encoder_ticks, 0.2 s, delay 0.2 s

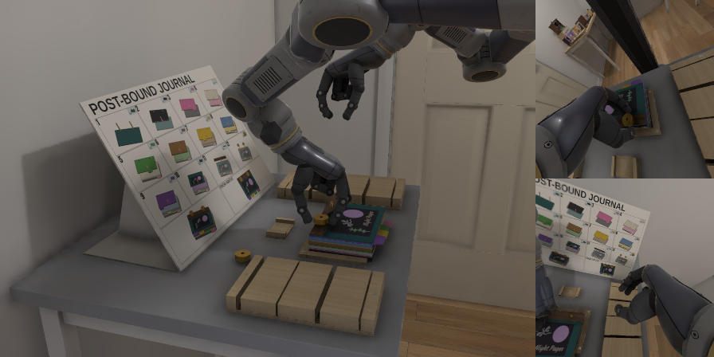R joints 62 59 -83 123 37 -83 75, 461 -163 190, 9 33 -94, 96 -30 -1, 26, tips 15 27 124, 23 67 125, 6 68 126, -10 40 66, -21 39 60. L joints 5 86 -123 51 -39 82 53, 449 35 56, 0 1 -100, 94 35 0, 25, tips 16 -24 123, 24 -65 125, 6 -64 126, -11 -43 56, -22 -42 51. Torso joints 600. Base. Camera 280 813 414, 30 -89 -34, -95 -31 -3
2753,2721,1104,3452,2473,1107,2902,26,15,27,124,23,67,125,6,68,126,-10,40,66,-21,39,60,2105,3028,648,2634,1609,2983,2653,25,16,-24,123,24,-65,125,6,-64,126,-11,-43,56,-22,-42,51,600,0,0,2048

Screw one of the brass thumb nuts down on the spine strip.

2753,2721,1105,3453,2474,1106,2902,26,15,26,124,23,66,126,6,68,126,-10,40,66,-21,39,60,2306,3092,604,2924,1700,2530,3088,30,15,-25,124,24,-70,125,6,-70,126,-10,-41,63,-22,-40,56,599,0,0,2048
